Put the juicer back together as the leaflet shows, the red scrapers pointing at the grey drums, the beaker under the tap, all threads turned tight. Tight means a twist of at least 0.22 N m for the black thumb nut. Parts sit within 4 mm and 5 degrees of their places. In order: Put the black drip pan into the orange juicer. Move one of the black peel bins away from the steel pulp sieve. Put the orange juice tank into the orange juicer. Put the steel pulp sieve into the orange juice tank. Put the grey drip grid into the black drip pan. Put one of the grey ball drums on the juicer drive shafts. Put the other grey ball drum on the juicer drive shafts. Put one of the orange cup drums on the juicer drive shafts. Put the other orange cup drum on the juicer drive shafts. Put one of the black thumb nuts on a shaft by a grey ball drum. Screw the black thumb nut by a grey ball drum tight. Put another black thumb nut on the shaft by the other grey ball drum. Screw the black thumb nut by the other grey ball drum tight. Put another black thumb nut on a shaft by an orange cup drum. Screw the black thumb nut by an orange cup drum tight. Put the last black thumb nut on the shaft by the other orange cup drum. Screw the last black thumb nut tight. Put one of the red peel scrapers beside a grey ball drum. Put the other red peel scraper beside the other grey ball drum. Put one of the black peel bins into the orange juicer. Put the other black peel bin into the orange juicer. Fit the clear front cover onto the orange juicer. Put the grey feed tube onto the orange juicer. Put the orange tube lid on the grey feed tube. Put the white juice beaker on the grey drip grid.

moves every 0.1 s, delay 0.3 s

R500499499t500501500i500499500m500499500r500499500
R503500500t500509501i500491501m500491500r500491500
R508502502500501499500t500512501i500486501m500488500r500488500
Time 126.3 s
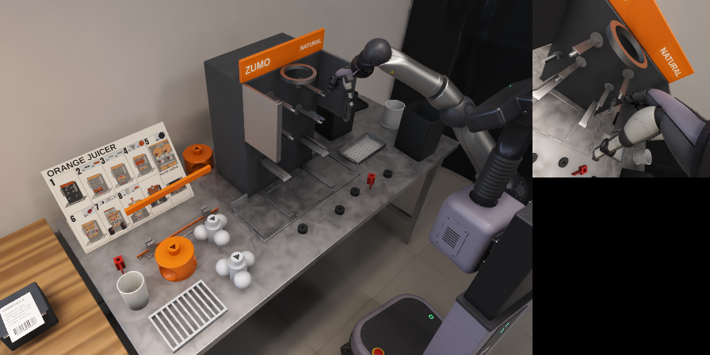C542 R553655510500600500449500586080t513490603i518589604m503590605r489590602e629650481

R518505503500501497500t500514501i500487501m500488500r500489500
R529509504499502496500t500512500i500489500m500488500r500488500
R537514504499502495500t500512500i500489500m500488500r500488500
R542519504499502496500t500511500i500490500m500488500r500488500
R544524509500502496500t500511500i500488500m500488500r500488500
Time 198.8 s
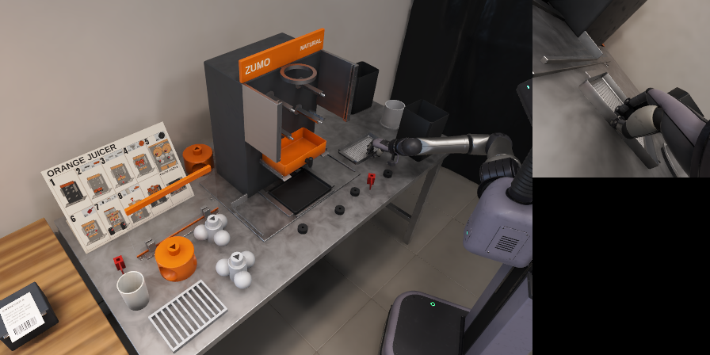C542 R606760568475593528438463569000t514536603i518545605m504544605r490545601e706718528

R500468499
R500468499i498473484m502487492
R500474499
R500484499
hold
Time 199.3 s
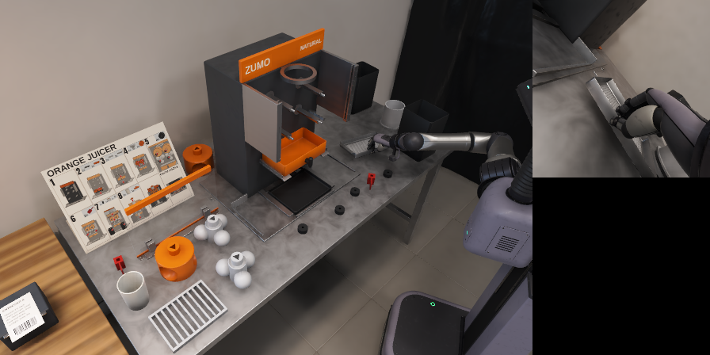C542 R606752568475593528439463570000t515536603i518546605m503543605r490543601e706717528

R499496499501500500500
Rt503533477
hold
R500499499
R498495497
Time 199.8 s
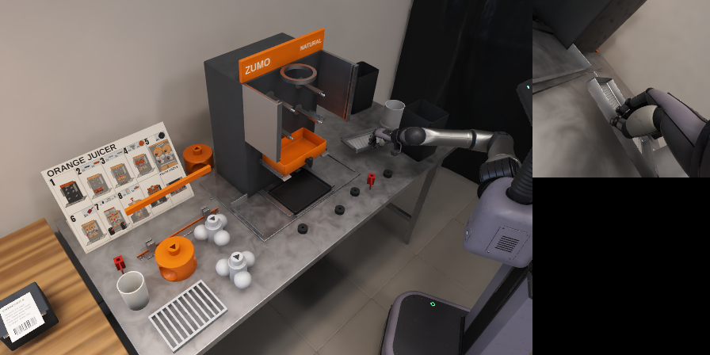C542 R606747568475593528439463569000t515536603i517546605m502543605r490542601e706716528

R495489492
R490476485500499500500
R485463476499499500500
R481452469499498500500
R480447465499498500500t502533478i498472483m502486491r500499500
R479445462499498501500
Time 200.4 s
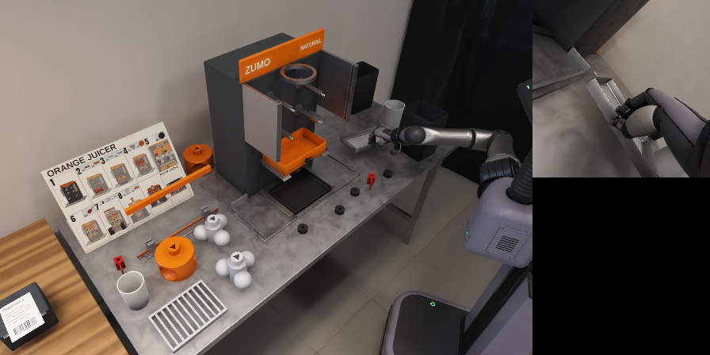C542 R604745566475593528439463569000t514536602i517546605m502543605r490542601e705715529

R480446460499497501500
R479448457499497501500
R479451454499497501500
R477455451500497501500
R476459448500496502500
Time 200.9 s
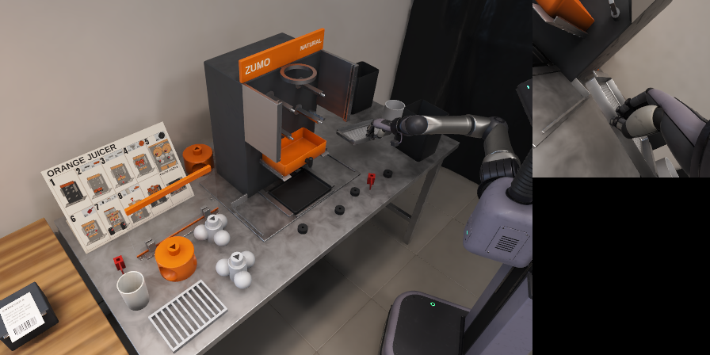C542 R596724553474593525437463568000t514536603i517546605m504543605r489543601e698702534

R473464446501496502500
R471470444501496501500
R468476442502496501500
R466482441502495501500t501533479r501498499
R462488442503495501500
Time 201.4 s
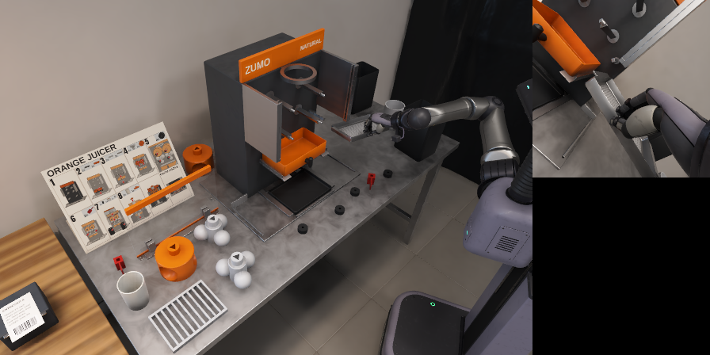C542 R587707533471593523434463566000t514536603i518546605m504543605r489543601e686681535

R459493443504494500500
R456497446505494500500
R453500448505494499500
R450503453506494499500
R447504458506494498500e443494464
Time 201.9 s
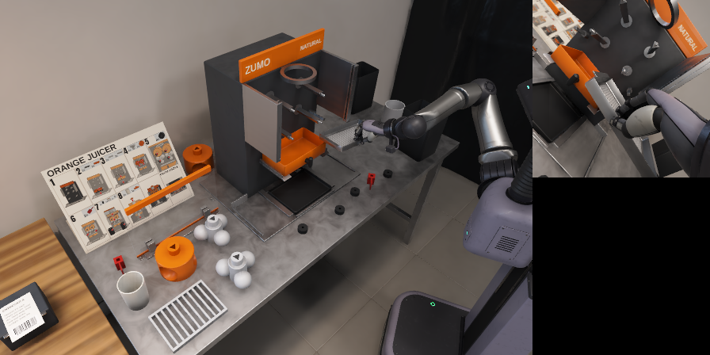C542 R572700511469592525431460560000t514536603i517545605m504543605r490543601e667661526

R451505467506495498500
R461504477505496499500
R474502486504497500500
hold
hold
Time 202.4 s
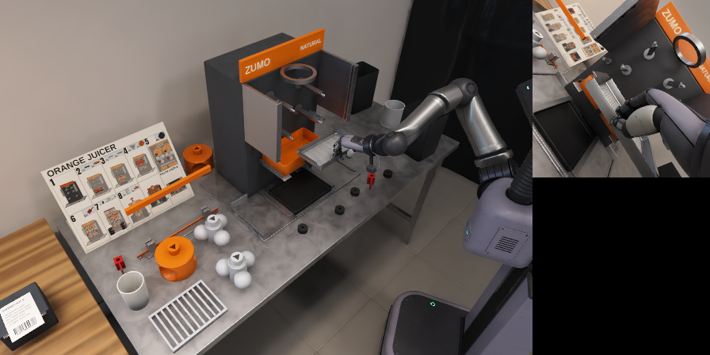C542 R552701493469591529425458552000t514536603i517545605m504543605r490543601e644655512

R499498499t500533478r500499500
hold
hold
hold
hold
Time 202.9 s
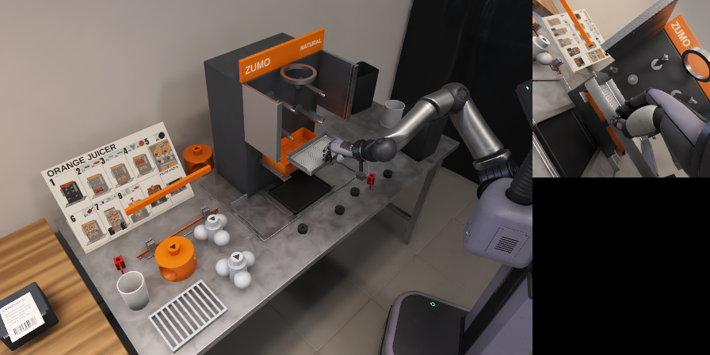C542 R545702490469590531424457548000t514536603i517545605m504543605r490543601e638656508

R501499499
R502499499
hold
hold
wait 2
R495498504500500499500
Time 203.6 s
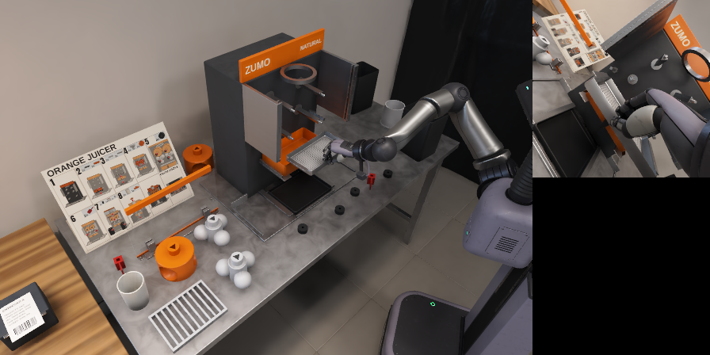C542 R545702490469590531424457548000t514536603i517545605m504543605r490543602e638655508

R489498511499501498500
R479498522498502497500
R471498531496503496500
R466498537495503495500
R464498539495503495500t500532479m501485490r500498499
R468499534496502496500
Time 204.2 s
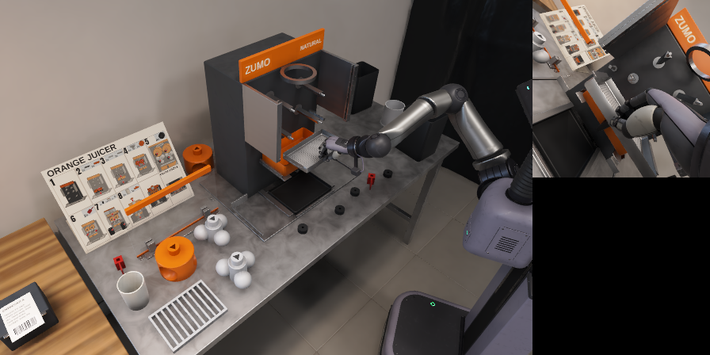C542 R541701494471591530423460550000t514536603i517545605m504543605r490543602e637657508

R475500527
R483501518
R490501511
hold
R498499502
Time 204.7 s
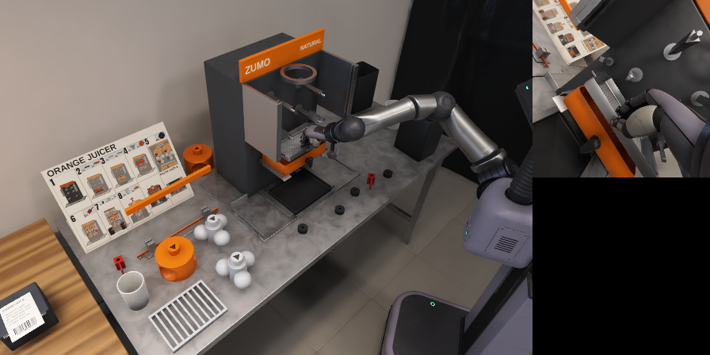C542 R529702508478594524423468555000t513536603i517545605m503543605r490543602e630663507

hold
hold
hold
R501500499
R502502499
R502506499500501500500
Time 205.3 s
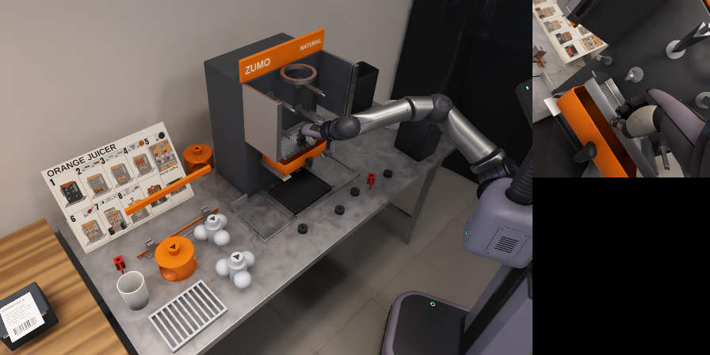C542 R527702510478594525423468555000t513536603i517545605m503543605r490543602e628665507

R502508499499501500500
R501510498
R501510498
R501510499
R501509499
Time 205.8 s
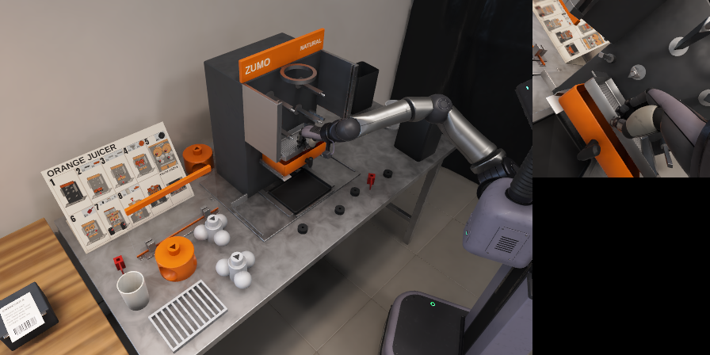C542 R527705510478595524423468556000t513536603i517545605m503543605r490543602e628665507

R501507499
R500505499t499532480i497472482
hold
R500504499
hold
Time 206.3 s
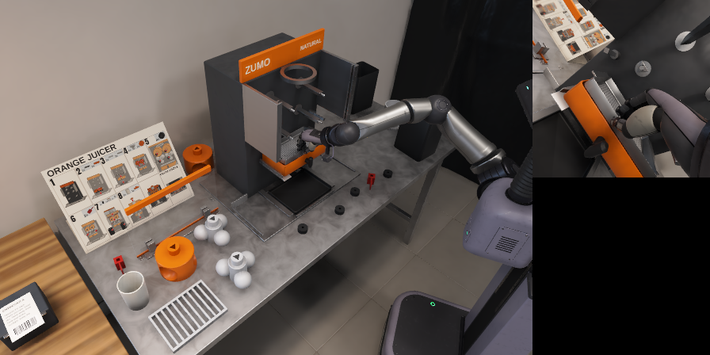C542 R527708510478595524424468556000t513536603i518545605m503543605r490543602e628666508

hold
R500501499
R500497499
R500490499
R500483499
R501480498
R501483498
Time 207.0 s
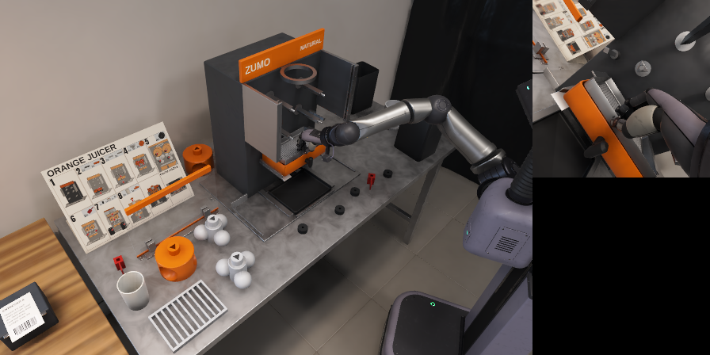C542 R527708510478595524424468556000t513535603i518545605m503543605r490543602e628666508

hold
Ri497473483m502484489
R501497499
hold
hold
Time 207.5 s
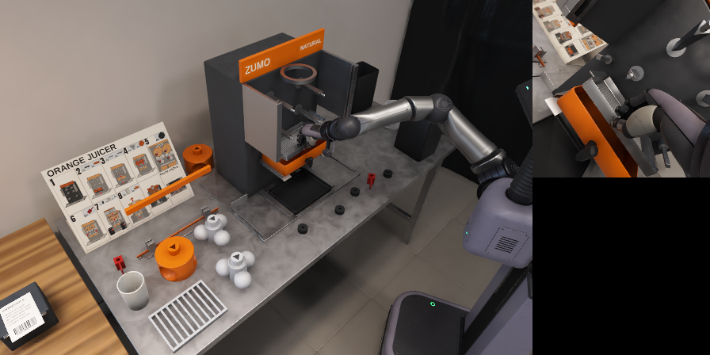C542 R527703510478595524423468556000t513535603i518545605m503543605r489543602e628664507

hold
R500498499500501501500
R500498499500502501500
R500498499500503501500
R500498499500503500500
hold
R501498498
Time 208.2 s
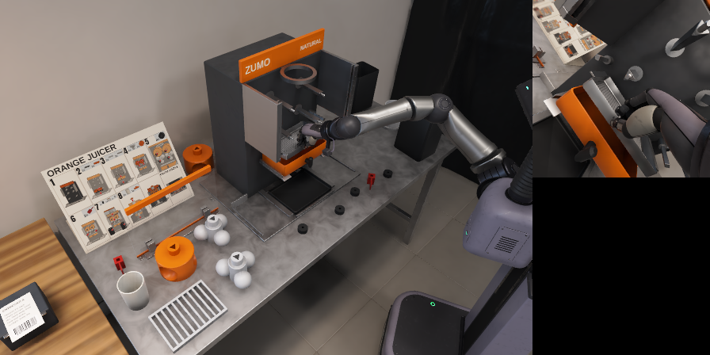C542 R527702510478595523424468557000t513535603i518545605m503543605r489543602e628664507

hold
hold
hold
hold
R501500499
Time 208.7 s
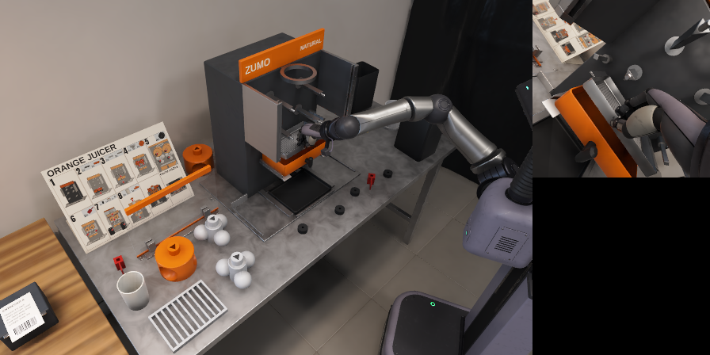C542 R527702510479595524425469559000t513535603i518545605m503543605r489543602e628664506

R501503499
R501506499
R500509499500501500500
R500510499
R500510498
R501510498
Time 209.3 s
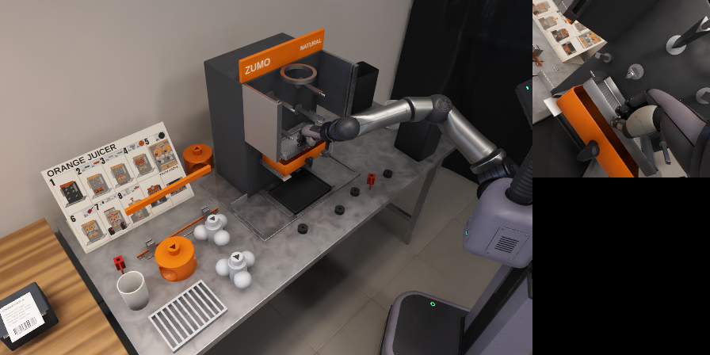C542 R527704510479595524425468559000t512535603i518545605m503543605r489543602e628665506

R501509498
R501507499
R501505499
Rt500531481
R501504499500500500500
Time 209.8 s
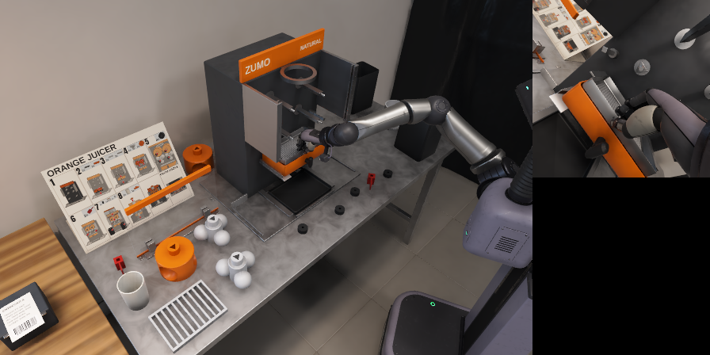C542 R527708510479595524426469559000t512535603i518545605m503543605r489544602e627666506

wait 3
R500500500
R500496500
R500489499
R501483499
R501480498
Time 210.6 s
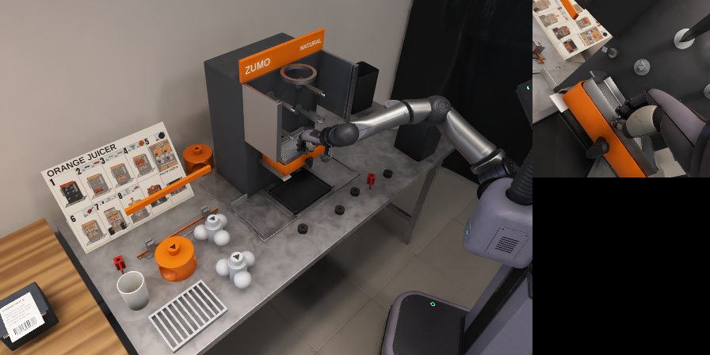C542 R527708510478595524426468559000t512535603i518545605m503543605r489544602e627666507

R501484498
R500489499
hold
hold
R501498499
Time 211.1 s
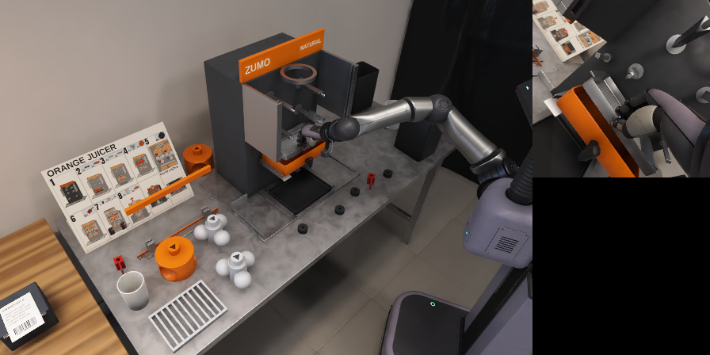C542 R527703510479595523426469560000t512535603i518545605m503543605r489544602e627664506

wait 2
R501500499
R501503498
R501506498
R501509498501500499500
R501510499
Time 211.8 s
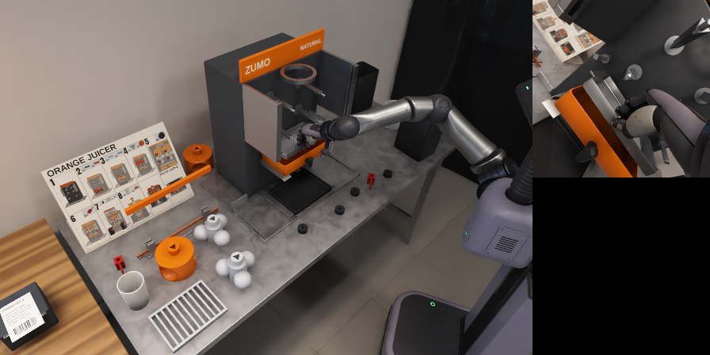C542 R527702510479595523426469560000t512535603i518545605m503543605r489544602e627664506

R501510499t501531481i497473482m502483488
R501509499500500500500
R501509499
R501507499
R501505498
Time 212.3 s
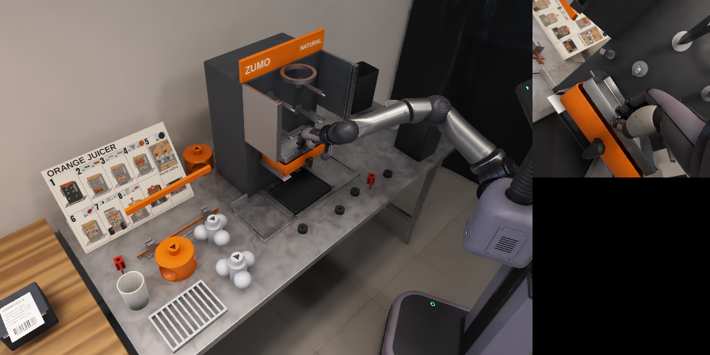C542 R527706510479595524426469559000t512535603i518545605m503543605r489544602e627665506

R501502498
hold
hold
Rt500524487i497479488m501487491r500498499
Rt500509497i499492497m500495498r500499500
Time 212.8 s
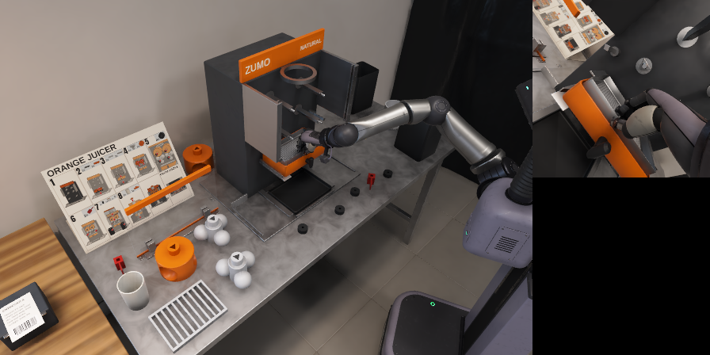C542 R527709510479595523426469560000t513535603i518545605m503543605r489544602e627666506

Rt500499500i500501500m500501500r500501500
Rt500498500i500502500m500502500r500502500
R500501499t500496500i500502499m500503499r500503500
Rt500495500i500503499m500503499r500504500e499503503
Rt500489501i500507499m500510499r500509500
Rt500487502i499508500m500508500
Rt500487502i499504500m500505500
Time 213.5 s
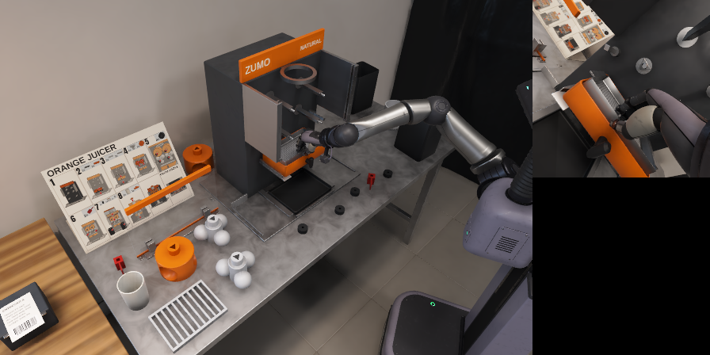C542 R527709510479595524426469559001t513534603i518548606m503546606r489546602e627666506

Rt500497501
R501498499t500502500
R501496499t500503500
R501492499
R500486499
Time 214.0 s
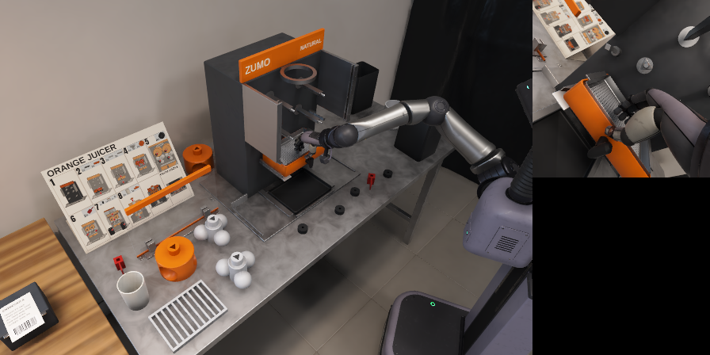C542 R527710510479595524426469559022t513521604i517555605m503555605r489555602e626667507

R501480498
R502472496
R504467494
R505469494
R505476494
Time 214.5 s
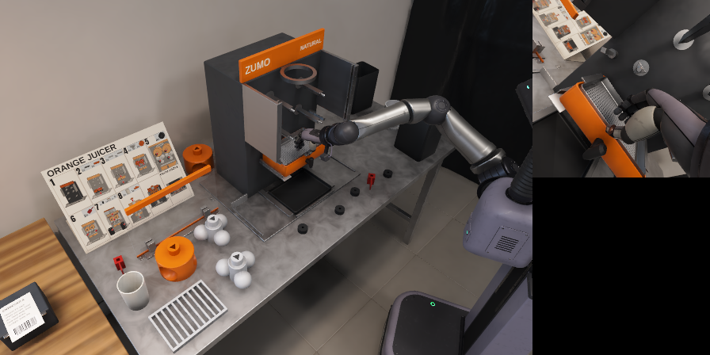C542 R527706510479595524426469559019t513524604i517555605m503555605r489555602e627666507

hold
R502493498
hold
hold
hold
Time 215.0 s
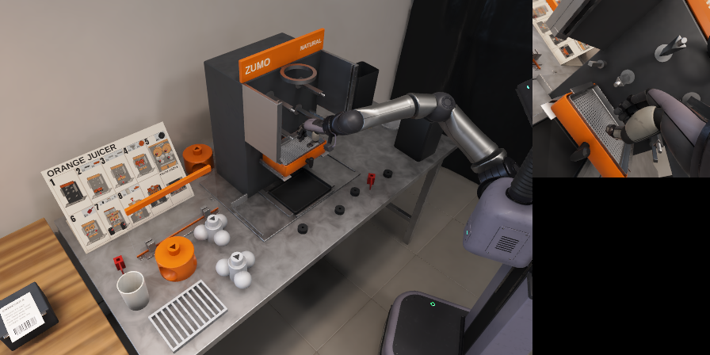C542 R528696508479595524426469559018t513524604i517555605m503555605r489555602e628662505

hold
R505504496502497498500
R510510492505493496500
R514518483509486493500
R514525473512480491500
R508529464515476490500
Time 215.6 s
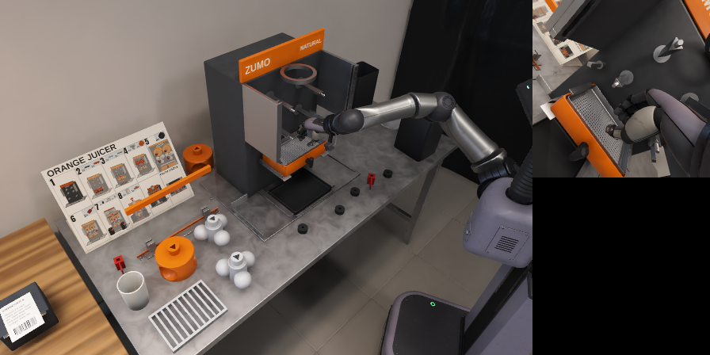C542 R529695508480595524425469559018t513524604i517555605m503555605r489555602e629662505

R500531456516474490500
R492532453516473490500
R488532455515474491500
R489528464512479493500
R493522476508485495500
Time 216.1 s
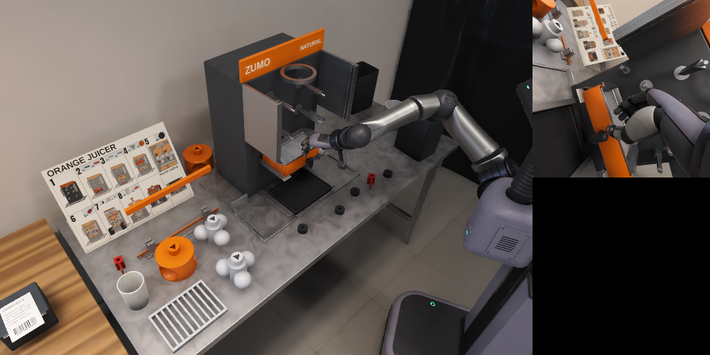C542 R533705498483592535410471532018t513524604i517555605m503555605r489555602e630661506

R497513487504491497500
R499506494
hold
hold
hold
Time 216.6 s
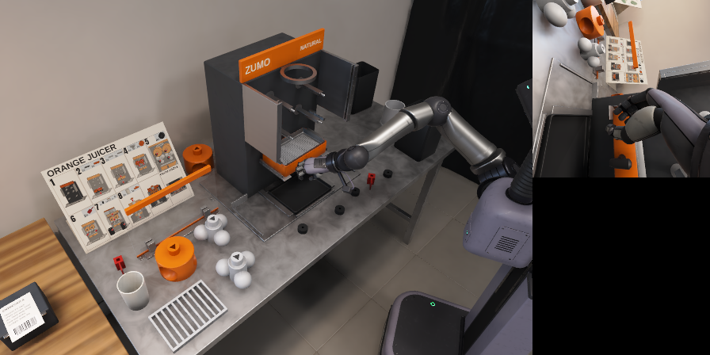C542 R529716485481588544403478502018t513524604i517555605m503555605r489555602e624664501

hold
Rt500497501i500505502m500497498r500499499
Rt500486502i499516503m501487488r501490494
Rt500475501i497526501m502481472r502481480
Rt500471498i496526497m502486464r502480462
Rt500479497i497517496m501495475r502490463
Ri498508497m500500488
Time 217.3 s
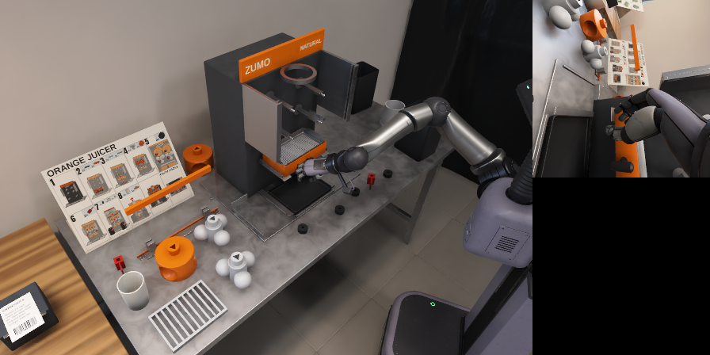C542 R528716485480588544402478500024t513519605i517562607m503549601r489552600e624664501

Rm500500496r500501491
Rm500501496r500500497
Rr500500498
B505504504
B513511510
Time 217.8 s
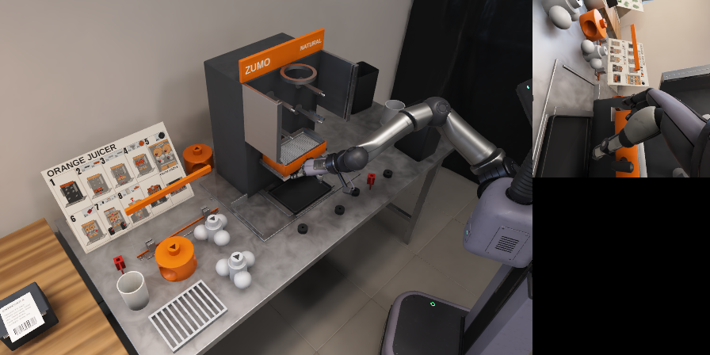C542 R528716485481588544402478500058t513490604i513586605m505536565r492534557e624664501

B522520517
B529527524
R498501498501500500500 B536533530
B542539534
B546543537
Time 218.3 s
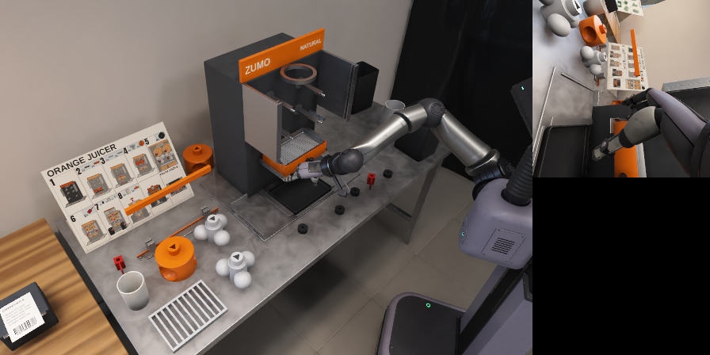C542 R521716479479588543403478498059t513490603i513586605m505537562r492534555e616664498

B547545539
B548545540
B547543538
B543540536
B538536532
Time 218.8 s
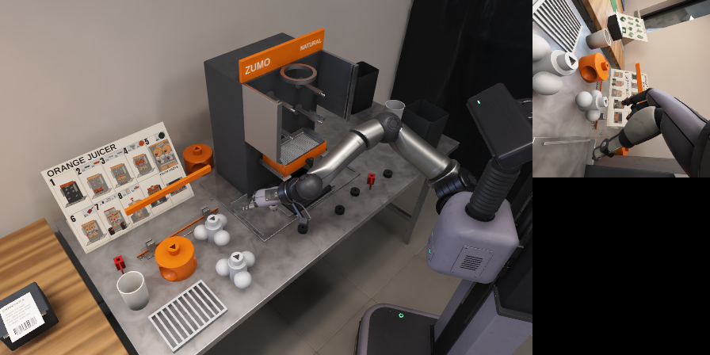C542 R486716448474587541404478485059t513490603i513586605m505537562r492534555e578664479

B533531527
B526524521
B518516515
B509508507
hold
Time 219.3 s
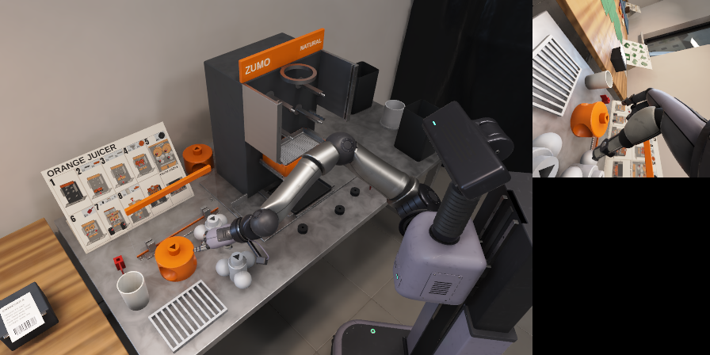C542 R456716413469587537406478473059t513490603i513586605m505537562r492534555e544664456

hold
hold
hold
hold
hold
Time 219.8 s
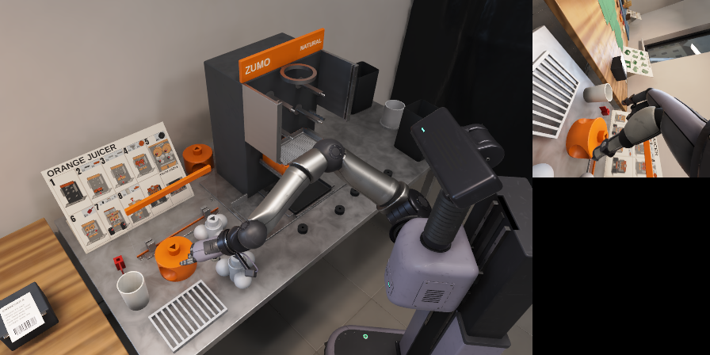C542 R451716405467587536407478470059t513490603i513586605m505537562r492534555e537663450

R501508498503497499500t500501500i500502499
R500519496506492498500
R499536492511486496500
R499550490515480494500
R499558489518477493500
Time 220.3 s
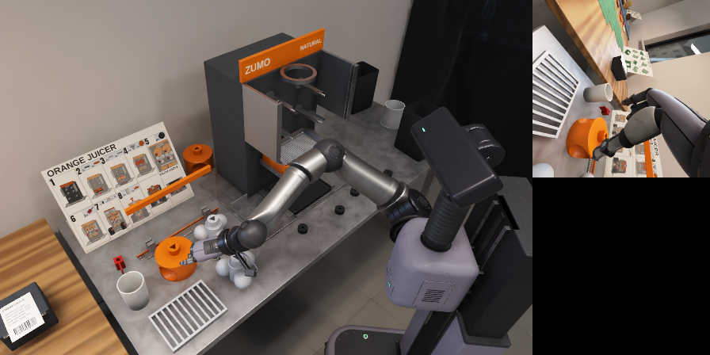C542 R451717405468587536407478470058t513490603i513585605m505537562r492534555e537664450

R500558490519476493500
R501548491515480494500
R502535494511485496500
R501519496506491497500
R501509498
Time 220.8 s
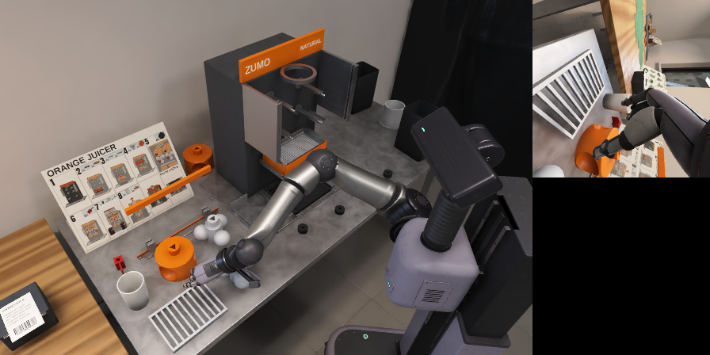C542 R450735402464582545417494444057t513491603i513584605m505537562r492534555e532671446

hold
hold
hold
hold
hold
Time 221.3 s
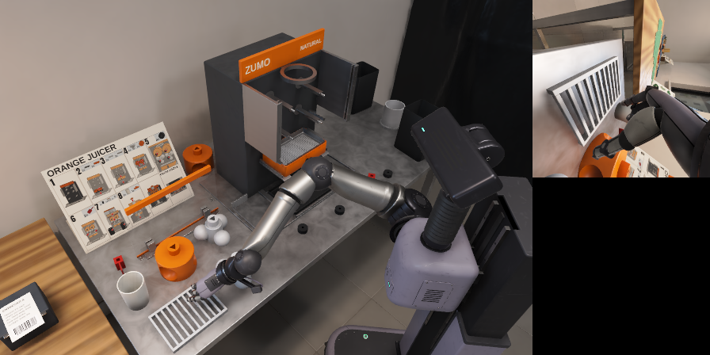C542 R450745401461579548426504433057t513491603i513584605m505537562r492534555e530674444

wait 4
R501500499
R501506499
R501514499500500501500e496510500
R500526499e493518499
R500535500
R500535500
R501530500
R501521499
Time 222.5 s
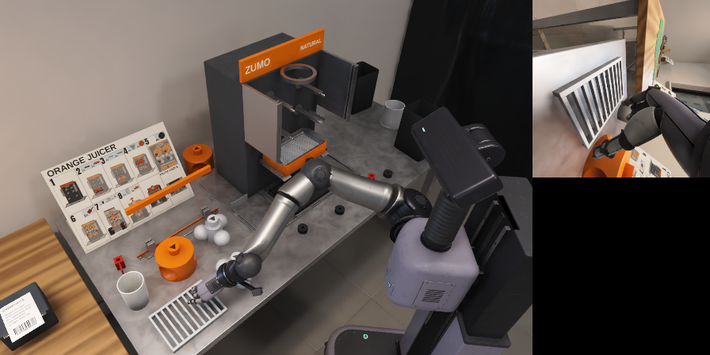C542 R450748401461579548426503433057t513491603i513585605m505537562r492534555e529677444

R501513499
hold
R501504500i501503499
Ri502504499
Rt500508501i502501500
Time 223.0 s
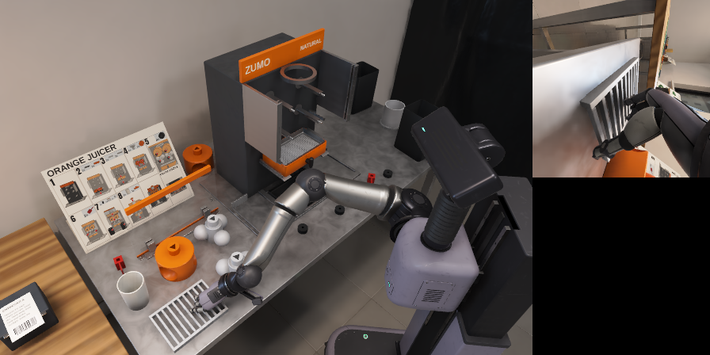C542 R450760401460579547426503433057t513491603i512585605m505537562r492534555e527684443

Rt500509501
Rt500508501i501500500
Rt499502500i501499500
Rt500509501i501490502m500500499r500500499
Rt501519501i502480504m500500497r500500497
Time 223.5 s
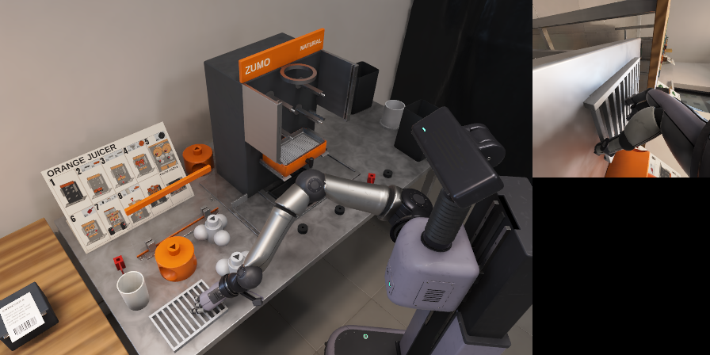C542 R450760401460579547426502433052t513497604i511586605m505537562r492534555e527684443

R500499500t502526500i502475503
R500494500m500500497r500500498
R501488500t501526499i502474502m500500497r500500498
R501476500i502476502r500500498
R501467499m500500497r500500498
